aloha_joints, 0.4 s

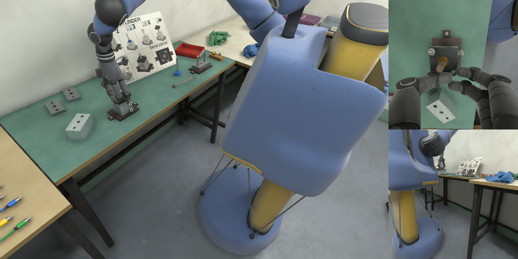R joints 132 -7 -112 99 -55 36 31, 597 278 894, 1 0 -100, -98 20 -1, 0, tips 0 -14 160, 15 14 161, -15 0 156. Torso joints 444. Base. Camera -19 752 1420, 33 -64 -69, -87 -49 4
[2.308, -0.128, -1.960, 1.735, -0.955, 0.629, 0.549, 0.00, 0.000, -0.014, 0.160, 0.015, 0.014, 0.161, -0.015, 0.000, 0.156, 0.444, 0.000, 0.000, 0.000]

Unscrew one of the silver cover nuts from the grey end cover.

[2.281, -0.117, -1.931, 1.728, -1.001, 0.616, 0.725, 0.05, 0.000, -0.016, 0.159, 0.015, 0.017, 0.160, -0.015, 0.007, 0.158, 0.444, 0.000, 0.000, 0.000]
